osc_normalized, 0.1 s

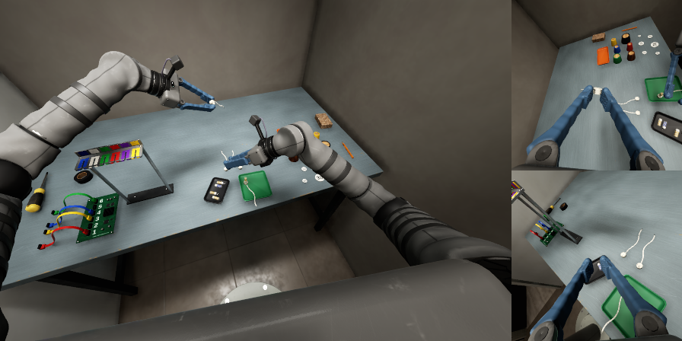R 521 6 140, 32 73 -61, 78 -57 -27, 15. L 698 54 265, 32 -73 -60, -90 -3 -44, 15. Camera 95 -12 620, 62 -10 -78, -16 -99 0

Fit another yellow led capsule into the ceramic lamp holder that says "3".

[-0.068, 0.082, -0.112, 0.006, -0.070, 0.031, 0.75, -0.006, 0.049, 0.013, 0.027, -0.040, -0.008, 1.00]
